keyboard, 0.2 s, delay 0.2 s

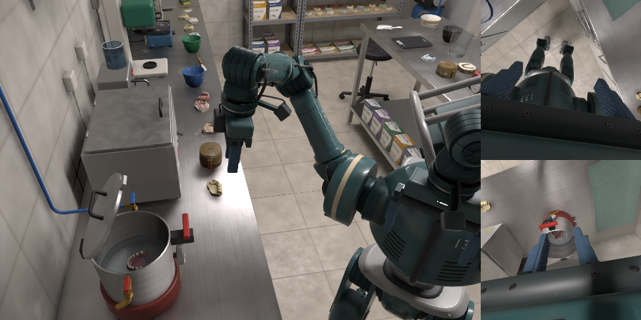R -22 507 625, -12 99 -2, 12 0 -99, 37. L 302 511 416, 0 100 0, -81 0 58, 110. Camera 1931, 0 63 78, 100 1 0

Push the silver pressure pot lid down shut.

R> a57 f5 w7 k4 e18 j2 x37
